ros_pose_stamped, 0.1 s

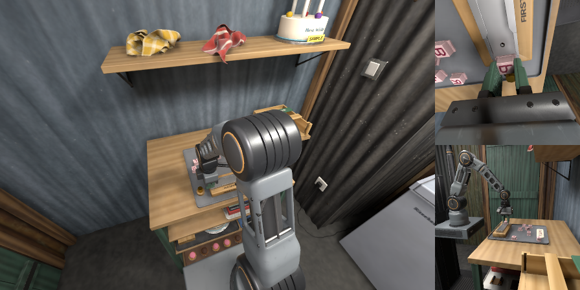R 428 27 920, 1 0 -100, -100 3 -1, 23. Base. Camera 18 138 1523, 69 -25 -67, -34 -94 0
pose: {position: {x: 0.4278, y: 0.0274, z: 0.9199}, orientation: {x: -0.695, y: 0.719, z: -0.001, w: 0.003}}
gripper: {position: 0.0229}
base: {forward: 0.0000, left: 0.0000, turn_left: 0.000}

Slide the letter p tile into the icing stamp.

pose: {position: {x: 0.4274, y: 0.0085, z: 0.9188}, orientation: {x: -0.696, y: 0.718, z: -0.002, w: 0.003}}
gripper: {position: 0.0108}
base: {forward: 0.0001, left: 0.0000, turn_left: 0.000}
